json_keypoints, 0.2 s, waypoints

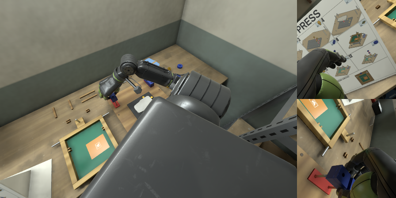R 402 -230 904, 35 -13 -93, 34 94 0, 26, tips 15 26 124, 21 67 125, 4 67 125, -12 67 122, -28 64 109. L 331 358 969, -1 -1 -100, -91 42 0, 96, tips 15 12 123, 21 -106 124, 4 -106 125, -13 -107 122, -28 -104 102. Base. Head -57 57. Camera 58 -58 1383, 29 -45 -84, -84 -54 0
{"right": {"points": [360.4, -214.3, 1015.5, 394.2, -251.3, 904.1, 409.9, -208.5, 904.0], "thumb": [14.7, 26.2, 124.1], "index": [20.5, 66.5, 125.4], "middle": [3.7, 67.0, 124.7], "ring": [-12.0, 66.6, 121.6], "little": [-27.9, 64.5, 109.0]}, "left": {"points": [331.4, 358.3, 1088.9, 278.1, 381.8, 969.0, 383.3, 333.2, 968.8], "thumb": [15.0, 12.0, 123.1], "index": [21.1, -105.7, 124.2], "middle": [4.0, -106.2, 125.3], "ring": [-12.6, -106.9, 121.5], "little": [-28.2, -104.4, 102.2]}, "base": [0.0, 0.0, 0.000], "head": [-0.999, 1.001]}

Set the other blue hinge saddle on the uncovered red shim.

{"right": {"points": [360.7, -214.3, 1012.9, 397.3, -243.9, 901.4, 407.5, -215.2, 901.3], "thumb": [15.1, 39.2, 120.9], "index": [20.3, 57.9, 123.3], "middle": [3.8, 64.4, 123.9], "ring": [-11.9, 65.0, 121.2], "little": [-27.9, 64.9, 109.0]}, "head": [-0.999, 0.999]}
